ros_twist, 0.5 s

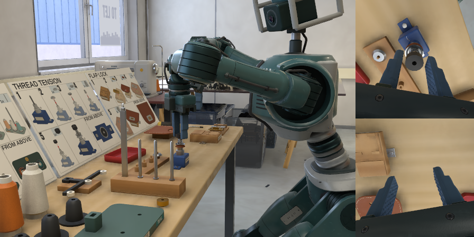R 336 -121 156, 0 0 -100, 0 100 0, 55. L 376 106 99, -1 0 -100, -61 79 0, 34. Base. Camera 233 1295 358, 12 -98 -17, -99 -12 -1

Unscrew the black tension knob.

right_twist: {linear: {x: 0.000, y: 0.000, z: 0.000}, angular: {x: 0.00, y: 0.00, z: 0.00}}
right_gripper: {position: 0.055}
left_twist: {linear: {x: 0.000, y: 0.001, z: 0.000}, angular: {x: -0.02, y: -0.01, z: -2.08}}
left_gripper: {position: 0.034}
cmd_vel: {linear: {x: 0.000, y: 0.000}, angular: {z: 0.000}}
